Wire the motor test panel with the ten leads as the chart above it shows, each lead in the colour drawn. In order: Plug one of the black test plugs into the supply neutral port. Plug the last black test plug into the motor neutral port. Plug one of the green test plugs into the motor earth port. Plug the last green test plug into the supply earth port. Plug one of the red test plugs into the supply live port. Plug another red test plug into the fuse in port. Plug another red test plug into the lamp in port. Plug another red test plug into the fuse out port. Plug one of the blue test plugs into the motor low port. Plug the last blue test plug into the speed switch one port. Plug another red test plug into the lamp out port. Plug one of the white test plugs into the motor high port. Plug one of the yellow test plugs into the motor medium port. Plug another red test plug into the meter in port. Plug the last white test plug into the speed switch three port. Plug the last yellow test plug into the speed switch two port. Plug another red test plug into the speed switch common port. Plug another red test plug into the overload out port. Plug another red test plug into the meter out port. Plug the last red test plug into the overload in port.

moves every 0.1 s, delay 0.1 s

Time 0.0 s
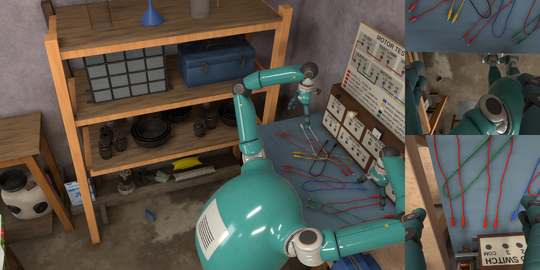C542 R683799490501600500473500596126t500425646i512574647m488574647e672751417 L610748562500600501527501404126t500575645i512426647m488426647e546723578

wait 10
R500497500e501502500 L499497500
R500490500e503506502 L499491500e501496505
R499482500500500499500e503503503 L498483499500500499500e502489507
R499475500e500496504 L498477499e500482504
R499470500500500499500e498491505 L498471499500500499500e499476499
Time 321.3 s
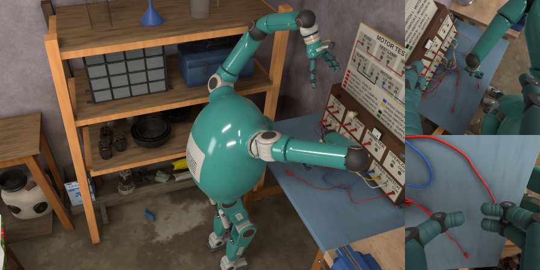C542 R630817550487598517410496456019t500482630i512518631m488518631e640726475 L623688549543585470427513433126t500575645i512426647m488426647e565674624

R461521519499475501500e521510544
R473533514500479501500e519519539
R486534507500488501500
R496527502
R500515500
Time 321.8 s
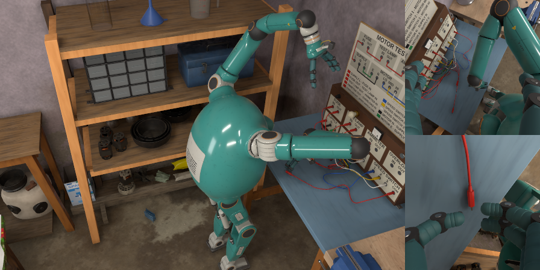C542 R614830557481598510431493428019t500482630i512518631m488518631e649734492 L623688549543585470427513433126t500575645i512426647m488426647e565674624

hold
hold
hold
R500510499
R499519499
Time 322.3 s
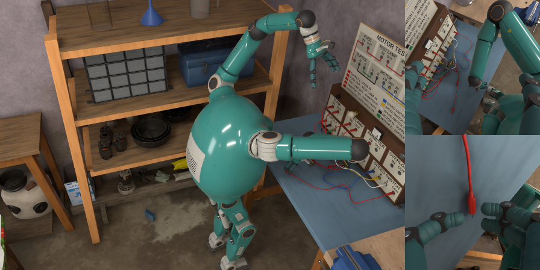C542 R614834557481598510430494428019t500482630i512518631m488518631e649736493 L623688549543585470427513433126t500575645i512426647m488426647e565674624

R499520499
R500516500
R500512500
R500509500
R500505500
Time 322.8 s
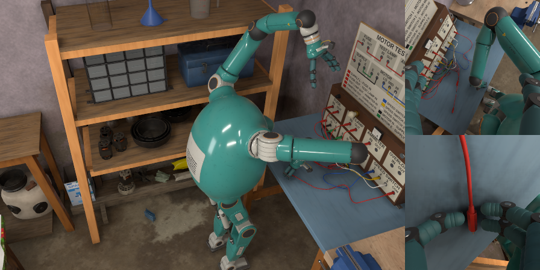C542 R614841557481598510430494428019t500482629i512518630m488518631e650741494 L623688549543585470427513433126t500575645i512426647m488426647e565674624

hold
hold
Rt500504501i500496502m500495500
hold
Rm500495500
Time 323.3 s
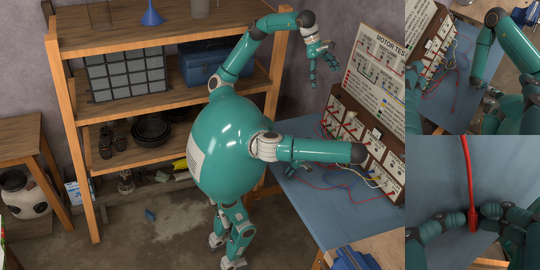C542 R614841557481598510430494429015t500484629i512517629m488516631e650742495 L623688549543585470427513433126t500575645i512426647m488426647e565674624

Rt500503500i500496501m500494499
Ri500496501
Rt500498500i500496501m500500499
Ri500497502m500501500
Rt500501500i500500501m500497499
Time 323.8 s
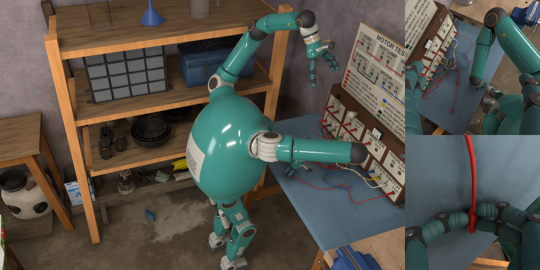C542 R614841557481598510430494428009t500486628i512511629m488512630e650742495 L623688549543585470427513433126t500575645i512426647m488426647e565674624

Rt500508496i500496498m500492496
Rt500514492i500492496m500488493
R501497500t500514491i500490495m500488493
R500486500t500514492m500487493
R500472500500502500500t500513493i500491496m500488494
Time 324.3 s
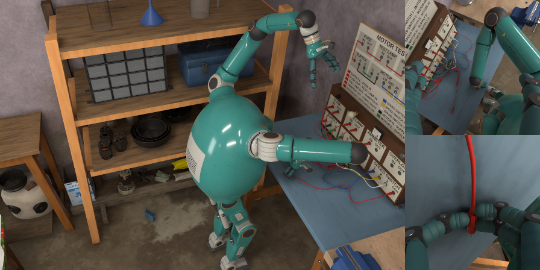C542 R614839557481598510430494429005t500488628i512510629m488510630e650740494 L623688549543585470427513433126t500575645i512426647m488426647e565674624

R501461499500505500500t500510495i500493498m500490496
R506455496501512500500i500493497e487467477
R515453492501520500500t500510494i500492496m500489495
R526460486500525499500t500512492i500491495m500488494
R536471480500526499500t500514491i500489494m500486493
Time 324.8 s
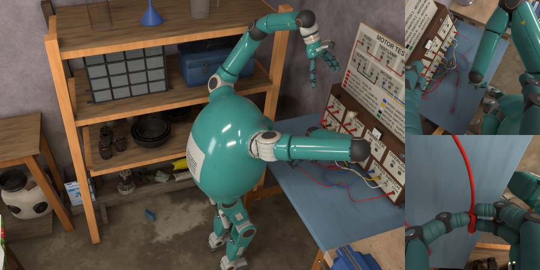C542 R621817553486598516413495450005t500488629i512510630m488510631e642725479 L623688549543585470427513433126t500575645i512426647m488426647e565674624

R542480478500526500500t500515490m500485492
R545486477501527500500t500513492i500491495m500487493
R546489476500527499500t500512493i500492496m500488494
R547489475500526499500e482496479
R547488476500526499500
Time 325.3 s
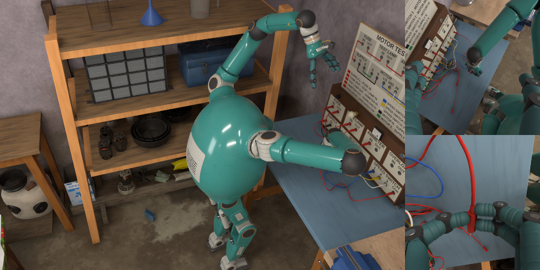C542 R645809541496598521400496497005t500488629i512510630m488510631e630723462 L623688549543585470427513433126t500575645i512426647m488426647e565674624

R547488477500527499500
R546488477499527499500
R547489476499527498500
R547489476499527498500
R547488476499527499500
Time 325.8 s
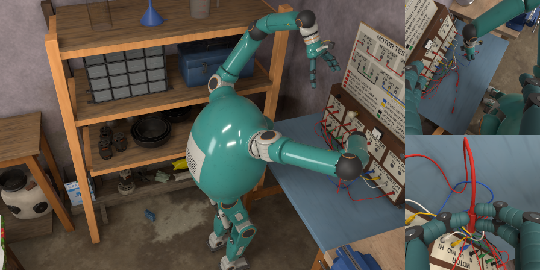C542 R668803529507598520409498541005t500488630i512510630m488510631e626723457 L623688549543585470427513433126t500575645i512426647m488426647e565674624

R546488477499526499500
R546489478499526499500e505496507
R547490478499527499500e509496512
R548491481499527499500e513499516
R547497486499524499500t500513491i500490494m500487493e517501521
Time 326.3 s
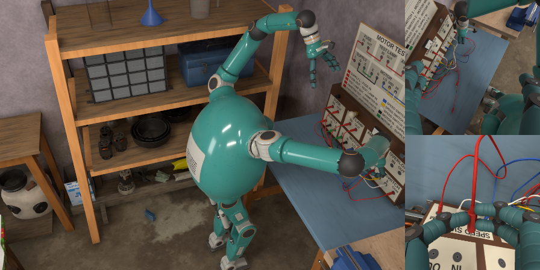C542 R696797516517598512444500583005t500488630i512510630m488510631e630722462 L623688549543585470427513433126t500575645i512426647m488426647e565674624

R544502493499521499500t500515490i500489493m500486492
R536508500499515499500t500516489i500488493m500484491
R526508504
R516506504t500515490i500489493m500485492
R506503502t500512493i500491495m500488494
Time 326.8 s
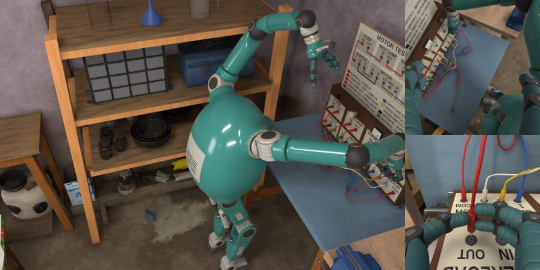C542 R713799515520598507463501593004t500488630i512510630m488510631e639725473 L623688549543585470427513433126t500575645i512426647m488426647e565674624

hold
Rt500512492
hold
R501500500499500500500
R503500501499499501500
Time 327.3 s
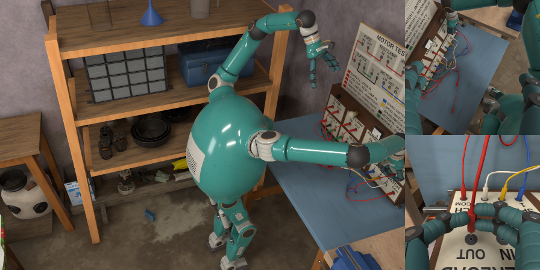C542 R713799515520598507463502593005t500488630i512510631m488510631e639725473 L623688549543585470427513433126t500575645i512426647m488426647e565674624

R506500502499498501500
R508501503
R508500502
R507500502
R507500502t500513492m500487493
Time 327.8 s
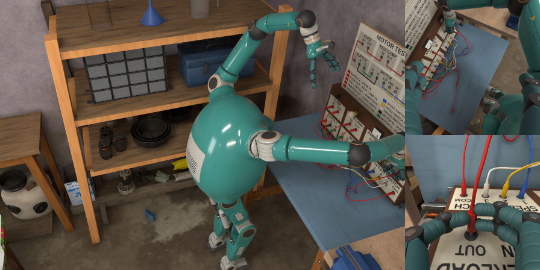C542 R716800516519598506461502592005t500488630i512510631m488510631e641726477 L623688549543585470427513433126t500575645i512426647m488426647e565674624

R510500503t500514490i500489493m500486492
R513500504t500516489i500488492m500485491
R514500505i500487492m500484491
R515500505
R513501505
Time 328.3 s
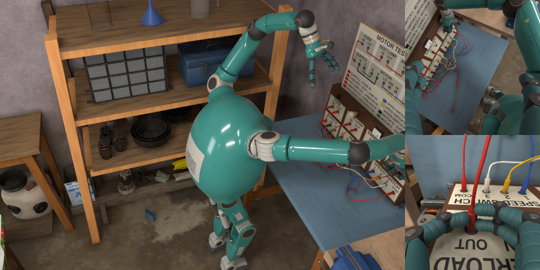C542 R719799517518598505461502592004t500488629i512510630m488510631e643728481 L622688549543585470427513433126t500575645i512426647m488426647e565674624

R514500505
R515500505
R512500504
R507500502e500495501
R505500501e499495500
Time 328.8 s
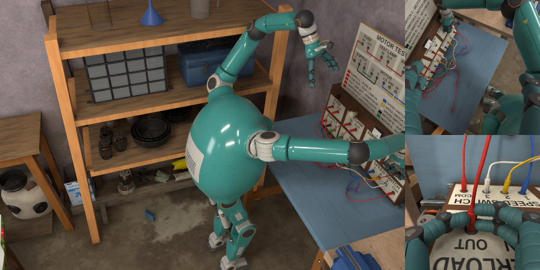C542 R719799517519598506461502592004t500488629i512510630m488510631e644729481 L622688549543585470427513433126t500575645i512426647m488426647e565674624

hold
R505500502
hold
hold
R503501501t500514490i500489494m500486492
R501501501t500506495i500497497m500495496
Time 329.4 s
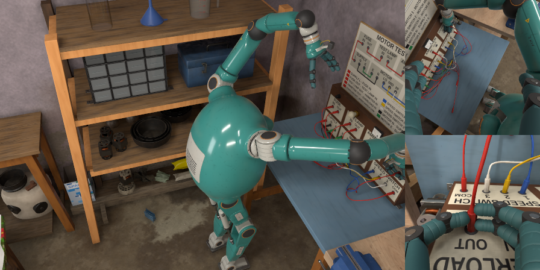C542 R719799517519598506461502592004t500488630i512510630m488510631e643727480 L623688549543585470427513433126t500575645i512426647m488426647e565674624

Rt500497499i500505500m500504499
R500499500t500494500i500508501m500508500
R493493499t500493501i500508501m500508500
R485486499500497500500t500494501
R473487507500489500500t500498500i500502500m500502500
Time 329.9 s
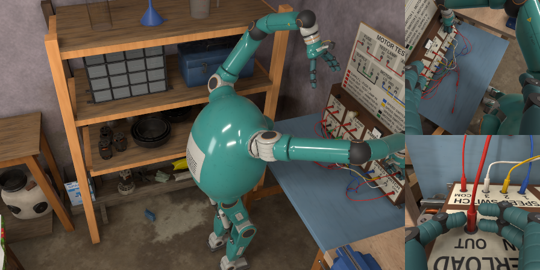C542 R717798517520598506461502592018t500482629i512517631m488517630e641725477 L623688549543585470427513433126t500575645i512426647m488426647e565674624

R464493518501482500500
R461502528501477501500t500501500i500499500
R463509535502475501500e496497495
R464514538502474501500
R464514539501474501500
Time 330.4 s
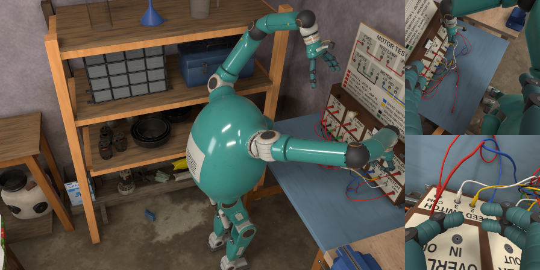C542 R698797530516598515430500571019t500481629i512517631m488518630e637722471 L623688549543585470427513433126t500575645i512426647m488426647e565674624

R464514539501474501500
R464514539502474501500e507503511
R464515539502475501500e508502514
R464515539501475502500e510504517
R464515538501474502500e512507521
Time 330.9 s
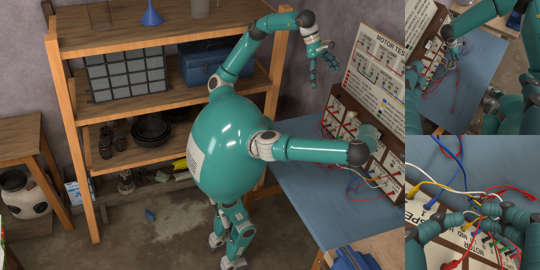C542 R679805551505597522405498531019t500481629i512517631m488518630e641724478 L623688549543585470427513433126t500575645i512426647m488426647e565674624

R464514538501474502500e512507524
R465514539501474501500e512508527
R465515539501475501500e513510531
R465519538501475502500e512513534
R468524536501475502500e512517536
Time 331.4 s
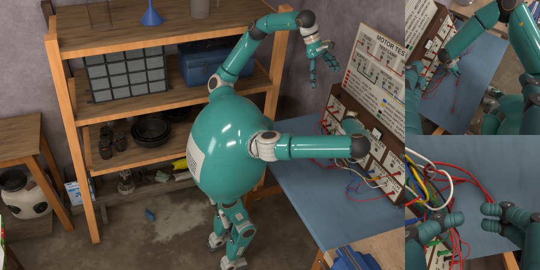C542 R661812570493597522401496488019t500481629i512517631m488518630e647728490 L623688549543585470427513433126t500575645i512426647m488426647e565674624

R477531527501478501500e509521532
R484539517500482501500e508527526
R493533509501489501500e505522515
R497527502
R500515499
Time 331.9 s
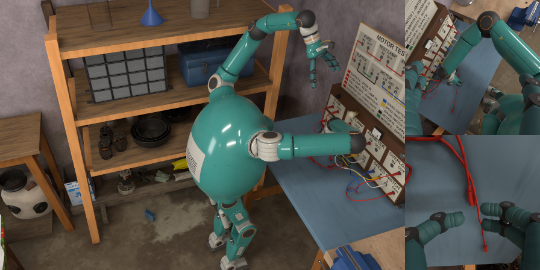C542 R650830583483597519412493453019t500481629i512517631m488518630e652741506 L623688549543585470427513433126t500575645i512426647m488426647e565674624

hold
hold
hold
R500510501500497499500
R499519501500494499500
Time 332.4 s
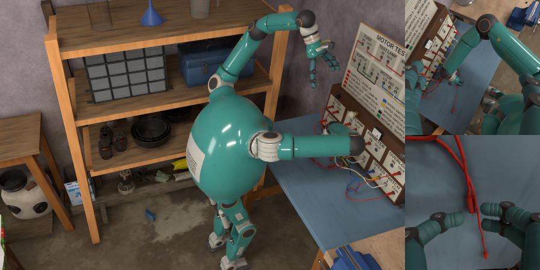C542 R650832582483597519412494453019t500481629i512517631m488518630e652742506 L623688549543585470427513433126t500575645i512426647m488426647e565674624

R499521501
R500517501
R500513500
R499508500
R500504500
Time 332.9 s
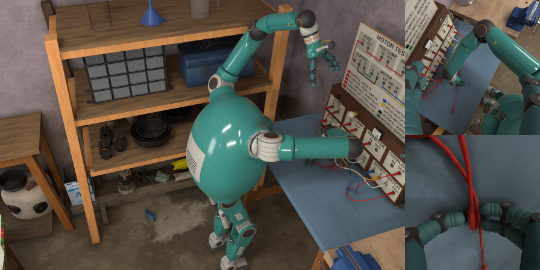C542 R649841583482597518415494448019t500481629i512517630m488518630e652747508 L623688549543585470427513433126t500575645i512426647m488426647e565674624

hold
hold
Rt500504500i500496501m500495500
hold
Rt500504500m500495500
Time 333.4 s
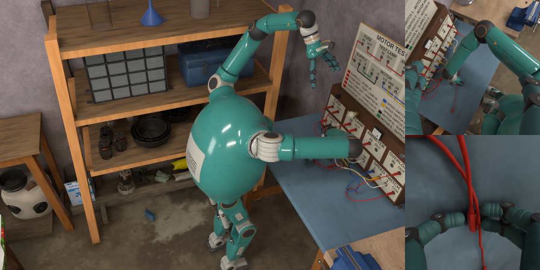C542 R649841583483597518414494449015t500483629i512516629m488516631e652748508 L623688549543585470427513433126t500575645i512426647m488426647e565674624

Rt500503501i500497502m500495500
Rt500498501i500497502m500495500
Ri500497501m500495500
Ri500496501m500495500
Ri500496501m500495500
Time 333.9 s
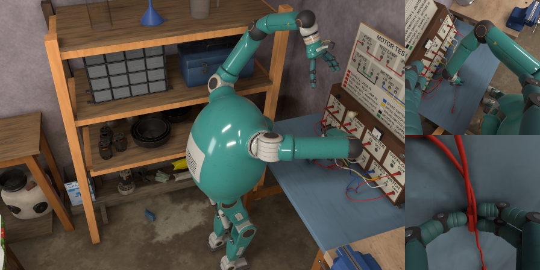C542 R649841583483597518414494448010t500484630i512512629m488511630e652747508 L623688549543585470427513433126t500575645i512426647m488426647e565674624

Rt500499500m500498500
Ri500496501m500501500
Ri500496501
hold
Rt500502500i500501501
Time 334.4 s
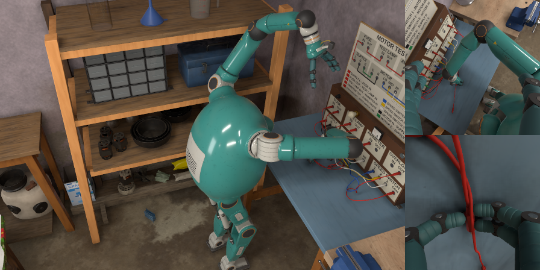C542 R649841583483597518414494449008t500483629i512507629m488509630e652747508 L623688549543585470427513433126t500575645i512426647m488426647e565674624

Rt500508497i500497499m500495498
Rt500514493i500493496m500490495
R500503499t500517490i500489494m500487493
R500497499i500488494
R500487499m500487493e499489499
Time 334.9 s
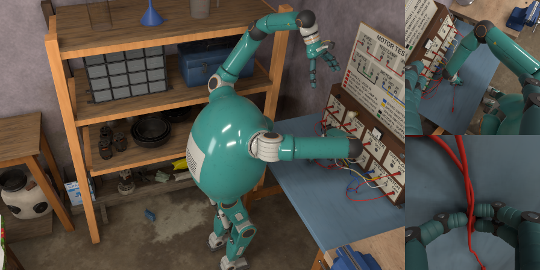C542 R649841583483597518414494448005t500486628i512507629m488509630e652747508 L623688549543585470427513433126t500575645i512426647m488426647e565674624

R500472500500503500500t500514491
R501459500500508499500t500511494i500491496m500490495
R505453495500518499500
R512451489501529499500i500491495e492464475
R521456481501536499500t500512493i500490494m500489494e489465471
